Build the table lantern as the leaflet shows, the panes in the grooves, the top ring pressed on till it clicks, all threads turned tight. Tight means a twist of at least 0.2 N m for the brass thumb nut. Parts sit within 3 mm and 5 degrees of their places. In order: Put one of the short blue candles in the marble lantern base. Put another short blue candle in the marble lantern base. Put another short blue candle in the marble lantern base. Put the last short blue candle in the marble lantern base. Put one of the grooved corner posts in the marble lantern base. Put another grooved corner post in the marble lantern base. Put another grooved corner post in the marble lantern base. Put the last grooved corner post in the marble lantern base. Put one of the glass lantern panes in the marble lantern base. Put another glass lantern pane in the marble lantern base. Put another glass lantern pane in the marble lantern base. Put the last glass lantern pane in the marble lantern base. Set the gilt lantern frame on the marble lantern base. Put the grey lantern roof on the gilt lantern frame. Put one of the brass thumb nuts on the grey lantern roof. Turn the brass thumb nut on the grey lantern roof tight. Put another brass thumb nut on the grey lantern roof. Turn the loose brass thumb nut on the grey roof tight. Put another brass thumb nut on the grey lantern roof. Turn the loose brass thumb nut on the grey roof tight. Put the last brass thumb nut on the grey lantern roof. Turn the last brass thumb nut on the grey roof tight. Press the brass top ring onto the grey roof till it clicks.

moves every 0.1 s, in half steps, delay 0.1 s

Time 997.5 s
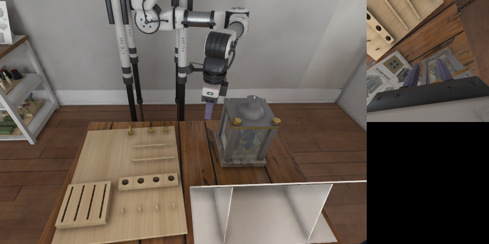C542 R520613385500600499526501596043e552560470

R415580557500494500500
R415580557500494500500
R415578557501494502500
R416578554501494502500
R419576552
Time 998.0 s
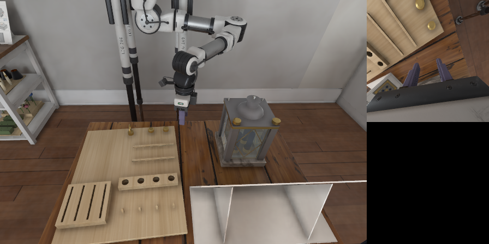C542 R498634400499600500521501598043e553570473

R429566546500496500500e491548485
R446550538500496500500
R469528522
hold
R498502501
